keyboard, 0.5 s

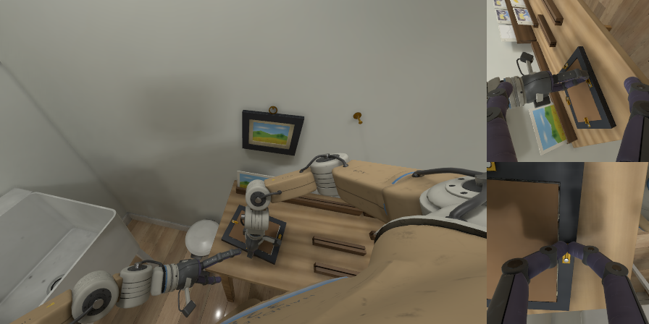R 39 706 263, 0 100 1, -39 1 -92, 0, tips 0 -8 145, 0 6 145. L -50 592 169, 82 49 29, -43 87 -25, 126, tips 0 75 146, 0 -74 147. Base. Head -31 43. Camera 740, 0 69 72, 100 0 0

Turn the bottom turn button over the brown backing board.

R> a2 f2 w21 q43 thumb 0 6 -3 index 0 -8 -4
